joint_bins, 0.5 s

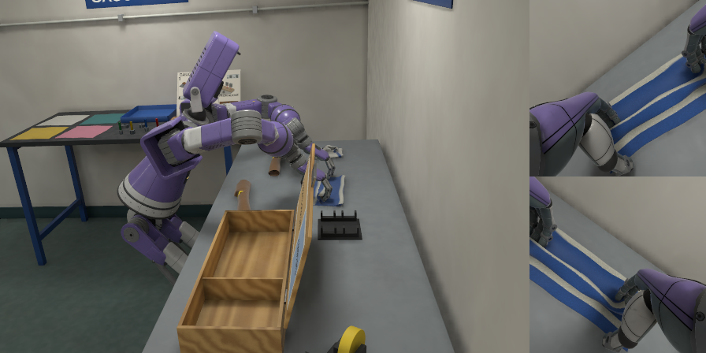R joints 144 24 -126 110 -119 58 -81, 543 -46 881, -3 0 -100, 100 -1 -3, 60, tips 15 9 124, 21 84 125, 4 84 125, -12 85 122. L joints 119 50 -96 114 52 -70 72, 548 149 883, -3 0 -100, -100 1 3, 60, tips 15 -9 124, 21 -84 125, 4 -84 125, -13 -85 122. Torso joints 362. Base. Camera 671 -1718 1628, -17 91 -37, 99 16 -6

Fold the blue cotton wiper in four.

132 130 127 149 122 137 144 158 128 128 128 128 128 128 128 128 128 128 128 128 132 136 122 149 124 123 141 159 128 128 128 128 128 128 128 128 128 128 128 128 128 128 128 128
